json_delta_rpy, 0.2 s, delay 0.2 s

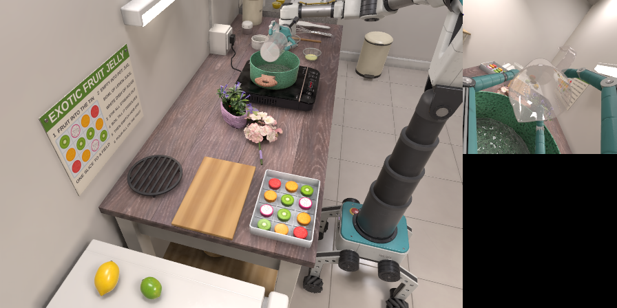R 572 -207 224, 3 99 14, 99 -4 11, 81, tips 0 -46 199, 41 24 200, -40 23 199. Base. Camera 384 1014 808, 21 -69 -69, -96 -29 0

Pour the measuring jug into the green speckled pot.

{"arm": {"position": {"x": 0.3, "y": -0.5, "z": 0.5}, "rotation": {"roll": -3.6, "pitch": 0.0, "yaw": 0.0}, "grip": 0.38}}
